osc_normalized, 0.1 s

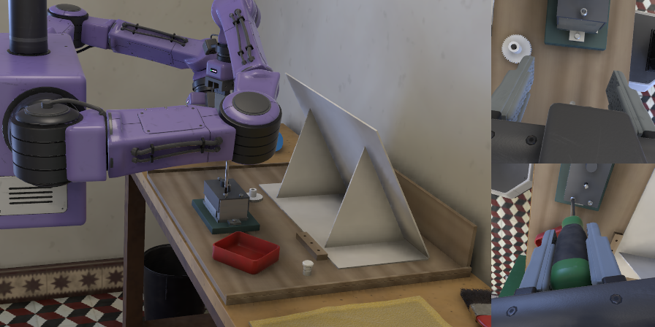R 419 69 1050, 1 -1 -100, 89 46 0, 30. L 434 245 937, -1 -58 -82, -100 1 0, 78. Base. Camera 29 -1315 1486, 28 90 -34, 96 -27 7

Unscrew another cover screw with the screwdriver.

[0.007, 0.000, 0.009, 0.002, -0.001, -0.196, 1.00, 0.000, 0.000, 0.000, 0.000, 0.000, 0.000, -0.67, 0.000, 0.000, 0.000]
